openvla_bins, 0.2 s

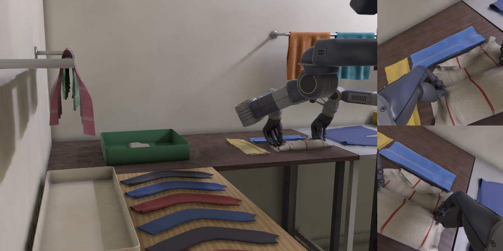R 606 73 1988, -14 97 -18, -25 14 96, 0, tips 16 41 125, 22 50 126, 4 48 126, -13 47 122, -27 49 109. L 424 82 1940, 31 95 -4, 31 -14 -94, 0, tips 15 -41 125, 22 -52 126, 4 -47 124, -13 -47 122, -27 -49 109. Base. Camera 468, 0 -98 -19

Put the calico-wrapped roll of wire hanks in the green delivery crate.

128 129 127 141 127 126 0 128 128 128 128 128 128 128 128 128 128 128 128 128 128 128 128 129 127 138 128 137 0 128 128 128 128 128 128 128 128 128 128 128 128 128 128 128 128 128 128
